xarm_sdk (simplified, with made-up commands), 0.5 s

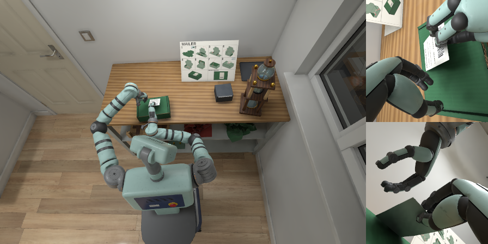R 597 57 979, 88 -9 -46, 46 -4 89, 0, tips 12 35 104, 18 44 105, 3 45 105. L 626 136 987, -3 38 -92, -66 69 30, 30, tips 13 -19 104, 18 -60 105, 4 -61 105. Base. Camera -102 -179 2001, 47 4 -88, -7 -99 -8
right.set_servo_cartesian([597.4, 56.7, 978.7, 117.6, 0.1, 84.5])
right.set_gripper_position(0)
right.move_thumb(12.1, 34.9, 103.9)
right.move_index(18.0, 44.2, 104.8)
right.move_middle(3.1, 45.2, 104.6)
left.set_servo_cartesian([625.5, 135.8, 986.9, 161.8, 13.2, -140.6])
left.set_gripper_position(311)
left.move_thumb(12.8, -18.5, 104.2)
left.move_index(17.9, -60.5, 105.4)
left.move_middle(3.5, -60.8, 105.3)
base.move(0.0, 0.0, 0.0)

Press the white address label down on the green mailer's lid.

right.set_servo_cartesian([583.5, 55.3, 945.5, 117.7, 0.1, 84.5])
right.move_thumb(12.1, 37.8, 102.9)
right.move_index(17.8, 40.8, 103.6)
right.move_middle(3.3, 43.7, 103.7)
left.set_servo_cartesian([626.7, 90.2, 960.0, 161.7, 13.1, -141.1])
left.set_gripper_position(315)
left.move_thumb(12.9, -18.2, 104.2)
left.move_index(17.9, -60.6, 105.4)
left.move_middle(3.5, -61.3, 105.2)
